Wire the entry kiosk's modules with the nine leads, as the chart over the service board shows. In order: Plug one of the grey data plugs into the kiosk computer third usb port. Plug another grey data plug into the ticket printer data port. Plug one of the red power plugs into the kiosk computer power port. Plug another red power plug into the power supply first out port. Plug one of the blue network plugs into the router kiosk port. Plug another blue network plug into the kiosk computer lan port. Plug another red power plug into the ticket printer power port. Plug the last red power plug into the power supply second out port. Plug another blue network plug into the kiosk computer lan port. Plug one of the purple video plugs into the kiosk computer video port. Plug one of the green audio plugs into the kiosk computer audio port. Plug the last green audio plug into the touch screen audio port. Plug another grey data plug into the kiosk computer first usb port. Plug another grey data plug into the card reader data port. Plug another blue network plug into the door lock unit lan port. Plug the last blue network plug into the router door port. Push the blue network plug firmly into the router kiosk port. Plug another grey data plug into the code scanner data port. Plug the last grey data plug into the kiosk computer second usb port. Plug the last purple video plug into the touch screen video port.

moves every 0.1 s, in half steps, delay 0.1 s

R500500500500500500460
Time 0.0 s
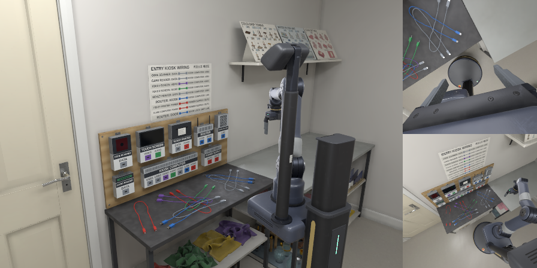C516 R608617670500600499588500548110e604539588

R488494496505498502460
R469484493514496507460
R442470489526492515460
R414458485535486522460
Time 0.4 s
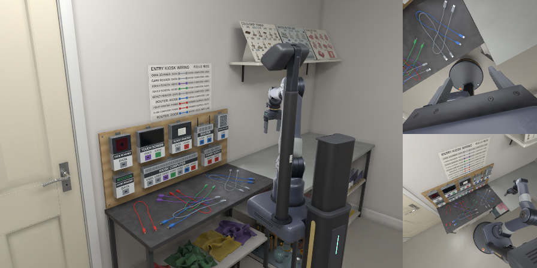C516 R601614669495599509586500550077e603538581

R396448482541484527460
R388444481543484530460
R386442479544482534460
R385440478543482537460
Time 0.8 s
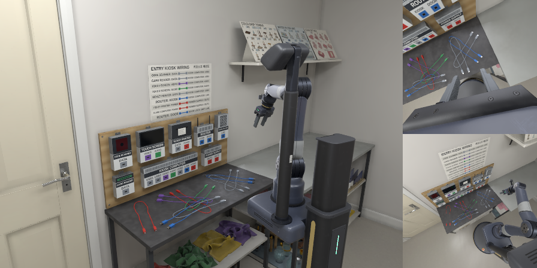C516 R578602666472588538580500561041e604538561

R385440478541482537460
R385440478541482537467
R386438475539482538500
R387436472538482541500
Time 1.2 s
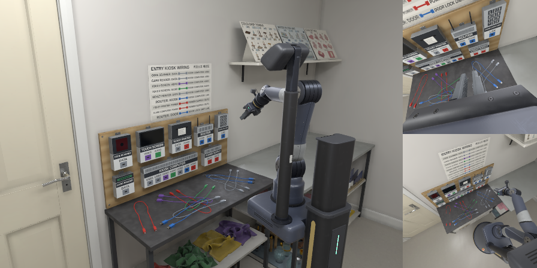C516 R553589661445563556571500570005e610540548

R390436474536482541500
R394438474534484540500
R411448478527486534500
R437462483519490527500
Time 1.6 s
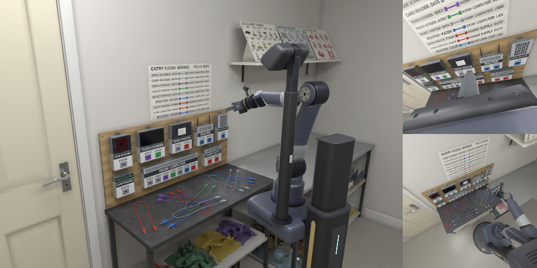C516 R530577655426530560563500578000e615540549

R461476490513494516500
R483488496
R497496499501498502500
hold
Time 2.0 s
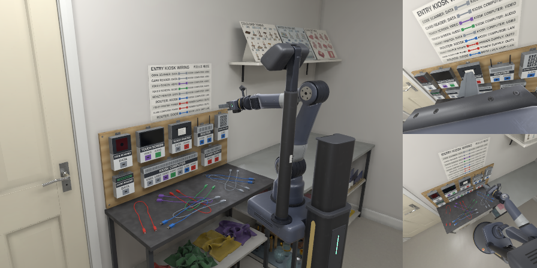C516 R525574654422522559560500580000e615540551

hold
R501500502
hold
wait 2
R501504502
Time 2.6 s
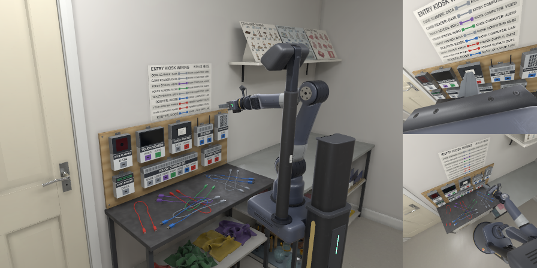C516 R525574654422522559560500580000e615540551

R501516502e500518500
R502534499e502536499
R502546499e500544500
R501552502e499542503
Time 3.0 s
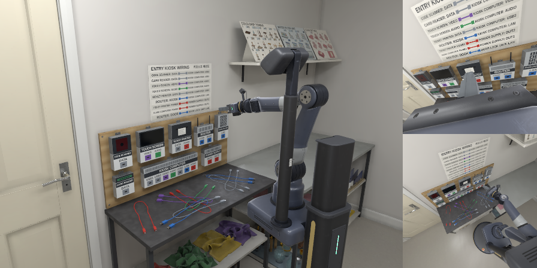C516 R525581654422522559560500580000e615546551

R501548502e499542503
R500544500e500542500
R502534499e501542497
R503522501e501536497
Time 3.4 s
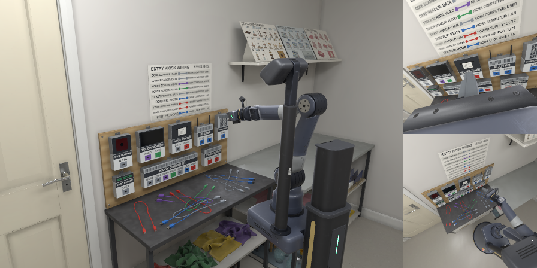C516 R525590654422522559560500580000e615555551

hold
R500500500
hold
hold
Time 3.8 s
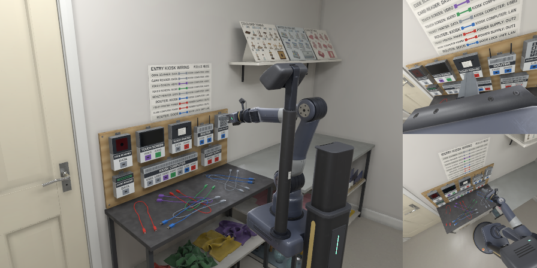C516 R525591654422522559560500580000e615557551

hold
R501524497496500495530
R500552494490500487500
R497586488481500475500
R495614483476500467500
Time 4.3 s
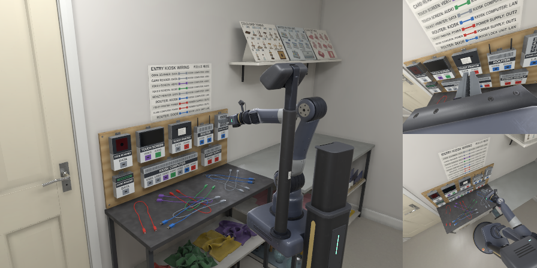C516 R525599653424530558560500580014e615557552

R496630480472500464500
R497632477472498462500
R499634477471498460500
R500630478471500460500
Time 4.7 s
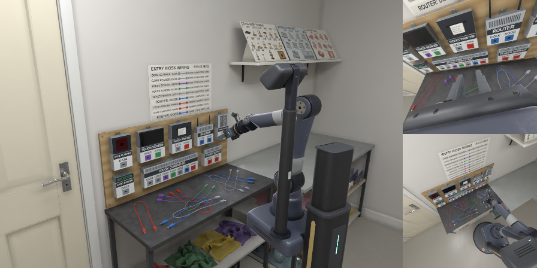C516 R524627648436560548559500580030e609555562

R501628476472500462500
R502620478475500465500
R501594482480500472500
R502562488485500480500
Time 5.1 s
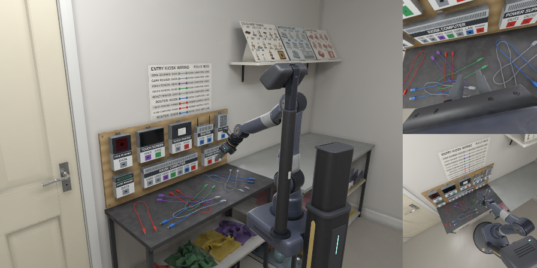C516 R524653643456583533559500580030e597555575

R503530492492500490500
R503508497497500497500
hold
hold
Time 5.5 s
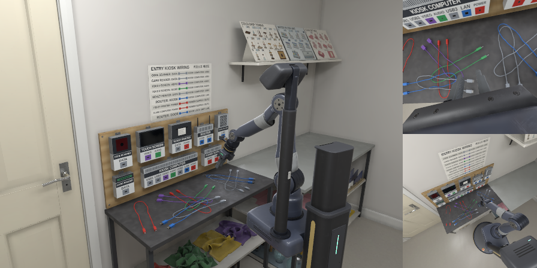C516 R524659642461588529559500580030e594556578

hold
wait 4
R501504497500508500503
R502508495500518500500
R504516490500532500500
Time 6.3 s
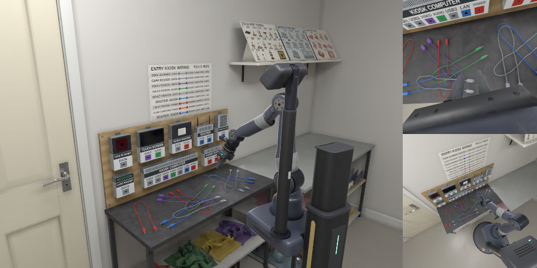C516 R524660641462588530563500578033e594556578

R505522487501544502500
R503522486503548501500
R504522483503550501500
R504524483502552504500
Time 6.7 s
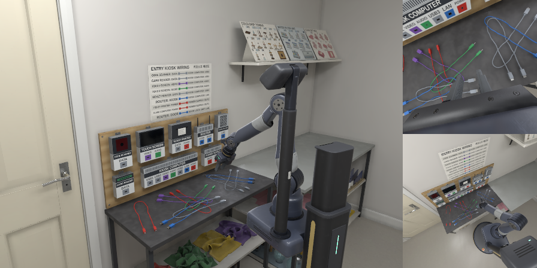C516 R525664639474587542584499555033e590556578

R507524484503554503500
R507524484503554503500
R506524483503554503500
R507524480503554501500
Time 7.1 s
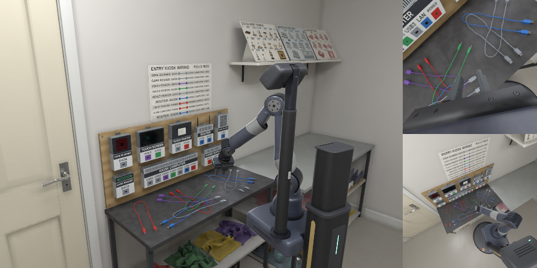C516 R526669635491585551598500518033e582558579

R509526479502554499500
R507526480502552499500
R508526477503554501500
R508524477503554501500
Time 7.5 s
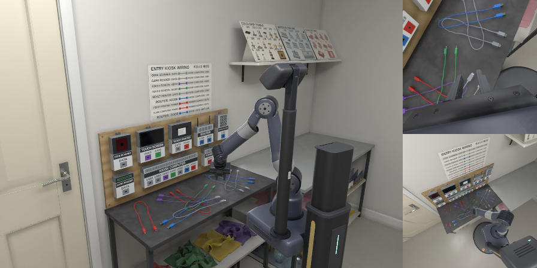C516 R527675631512584553598500478033e570562581

R507526475502554499500
R506532478502552499500
R507540480502552499500
R508552484501552497500
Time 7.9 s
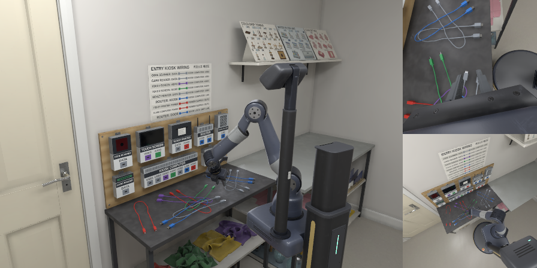C516 R528681626533583546581500441033e558568583

R507562486501550497500
R506558493500540500500
R505544496500526500500
R504524498500514500500
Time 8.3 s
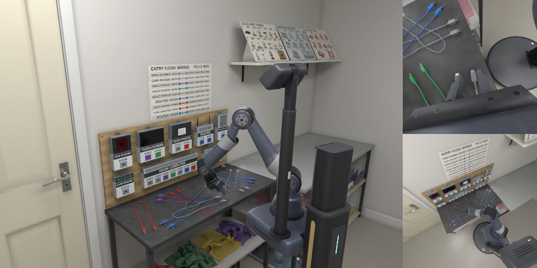C516 R529694623547582533557500418033e547577588

R502508499
hold
hold
hold
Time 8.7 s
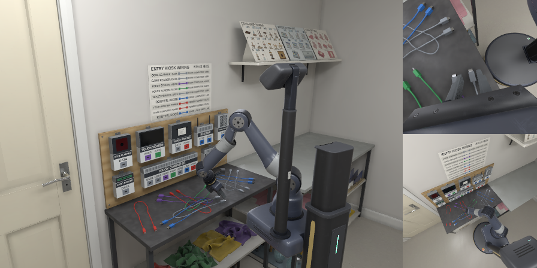C516 R529696623548582531554500416033e546578589

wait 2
R504520498500496500500
R506538498500494500500
R504538498
R503528501
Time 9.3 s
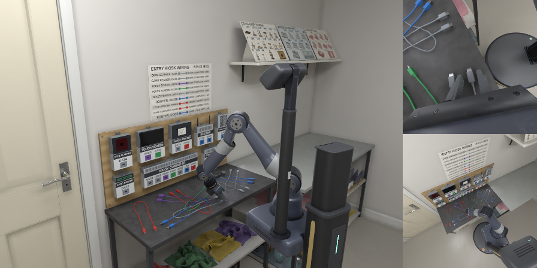C516 R530702623548582532556500417033e543581589

R503514501
hold
hold
R502498499501498502467
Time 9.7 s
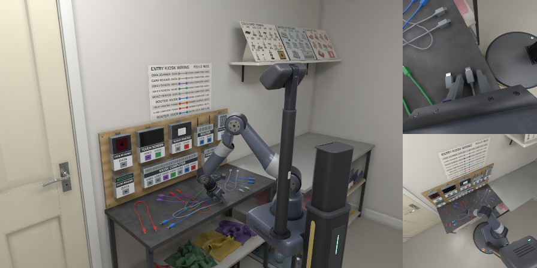C516 R530704623548582532556500417033e542582590

hold
R502500499500500500500
hold
hold
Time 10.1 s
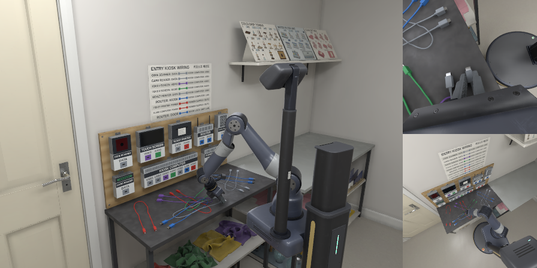C516 R530704623547582533557500418014e542582590

hold
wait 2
R500476500498500501500
R497448499498496501500
R498412501499486503500
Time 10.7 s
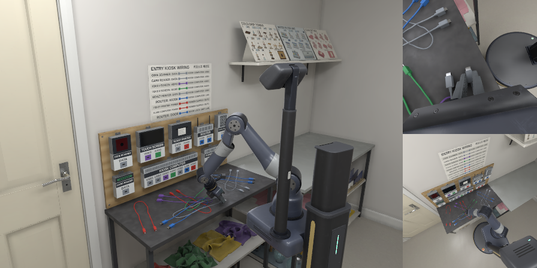C516 R530701623547582532557500418014e545579589

R497386503500476500500
R499370507500468500500
R497366510500462500500
R498360512500458500500
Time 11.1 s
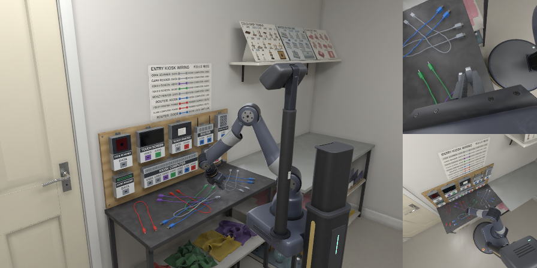C516 R528676624539583541572500431014e565564581

R498362512502458499500
R496364512502460499500
R496362512504460498500
R496362512507460497500
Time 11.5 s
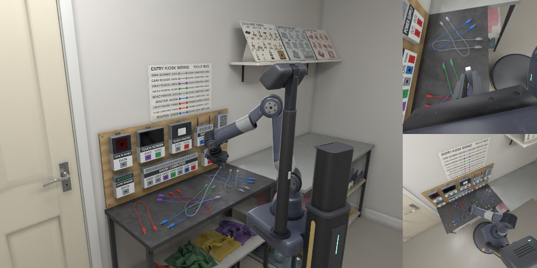C516 R527646626524583551590501456014e587556574

R496362512511462495500
R495364515514464497500
R493360516516464498500
R495360515519464499500
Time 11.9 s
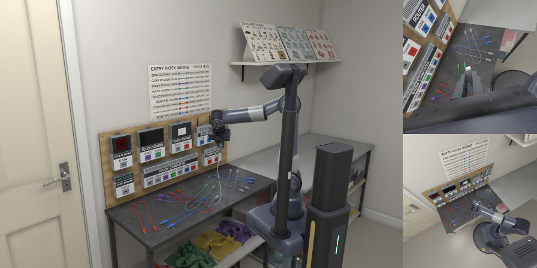C516 R526616629510577563599501484014e602555569

R493360516523466499500
R493366516524468501500
R493374514522470502500
R494390511520474502500
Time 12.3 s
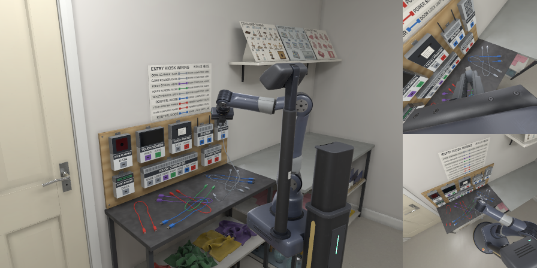C516 R524586632492566574600501510014e611555567

R493408509517478504500
R495424509514482503500
R497436508512486504500
R498442505510486504500
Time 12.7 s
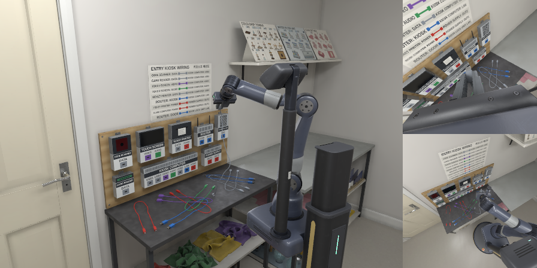C516 R523567634479557579597500525014e614555566

R498442505510486503500
R498442505510486503500
R496442506510488504500
R498442505510488504500
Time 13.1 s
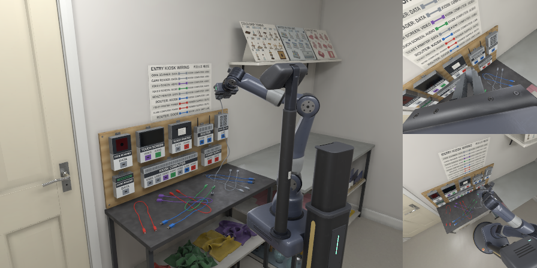C516 R522555634470551581594500535014e615556565

R496436506511484506500
R496418506514480507500
R494400507516476508500
R492382507518472512500
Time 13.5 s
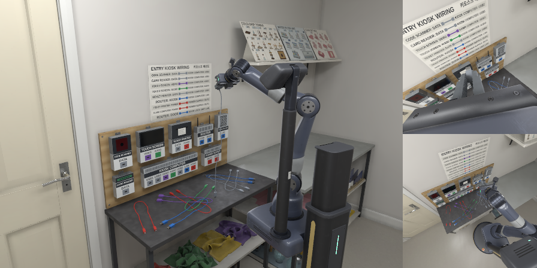C516 R521539636457542580588500547014e615556565

R493374509519470514500
R495390513518474512500
R494424517515480511500
R497490525510492509500
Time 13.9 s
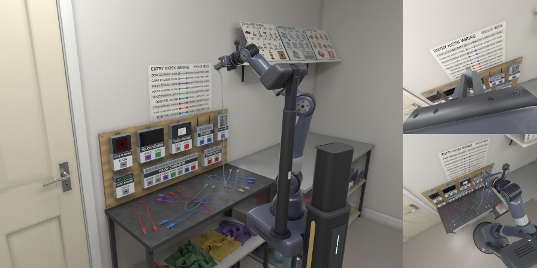C516 R519515638439528574577500564014e610555565

R501550534504502505500
R502594542501506502500
R503614549500508500500
R507618555499508498500
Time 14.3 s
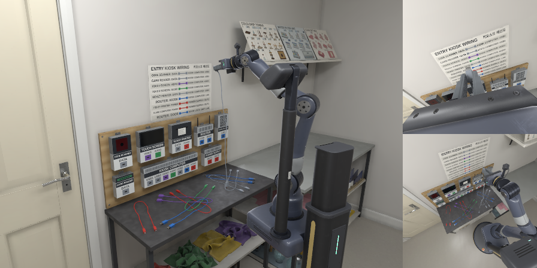C516 R518527646438523575577501563014e616556560

R515606563499506498500
R528572573
R534546579497504499500
R522534558
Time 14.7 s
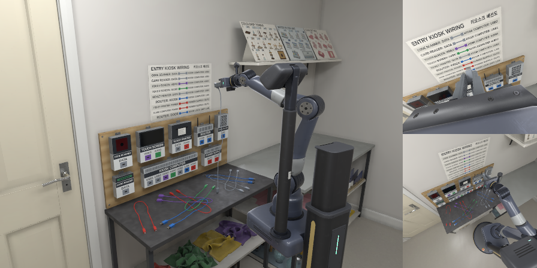C516 R523547660441524577580501561014e614556558

R498538533497502497500
R477548514494500496500
R459560499491500495500
R441578487490498491500
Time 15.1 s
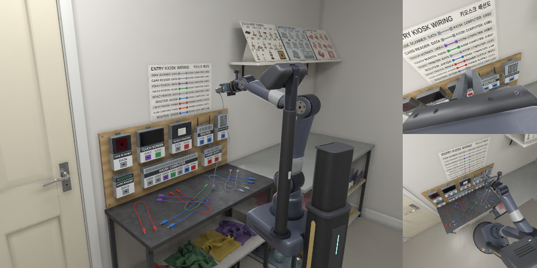C516 R521556667443528577580501560014e611555561

R424598479487496490500
R419610477487496490500
R422614478485496489500
R433620480481496486500
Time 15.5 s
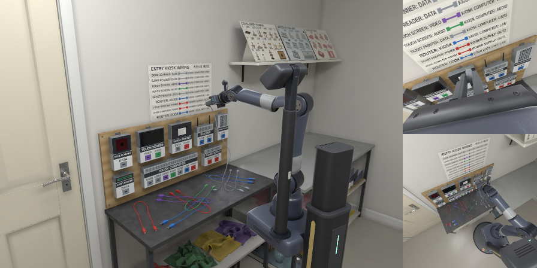C516 R505578662444539573579500561014e603555569

R448630482481494484500
R464636486481494484500
R476640488478494483500
R485640491477494481500
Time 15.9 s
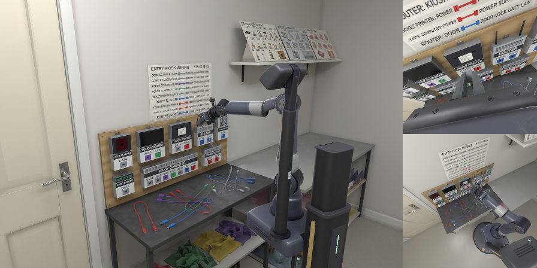C516 R494607659447556564577500564014e593556576

R488640492476494479500
R488640492479494480500
R487640495479494480500
R483636500481496484500
